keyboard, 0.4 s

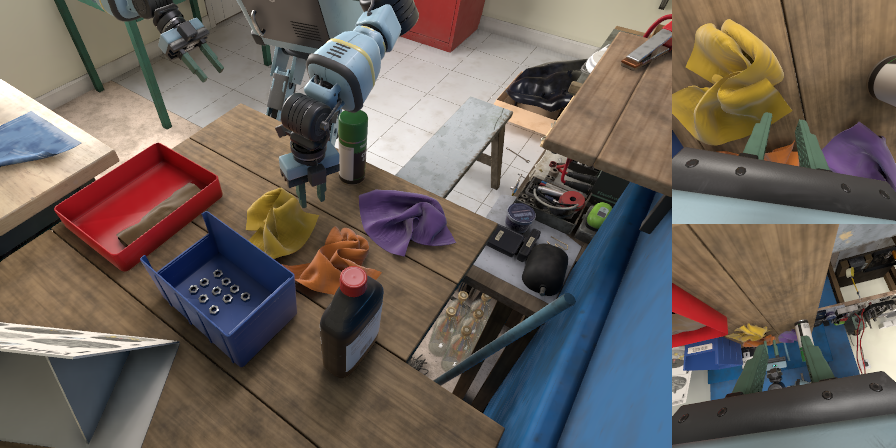R -313 580 1007, 62 62 -48, 61 0 79, 43. L -58 688 677, -1 100 1, 90 0 44, 32. Base. Camera 750, -1 75 66, 100 1 0

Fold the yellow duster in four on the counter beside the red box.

L> d2 f32 s1 k1 q2
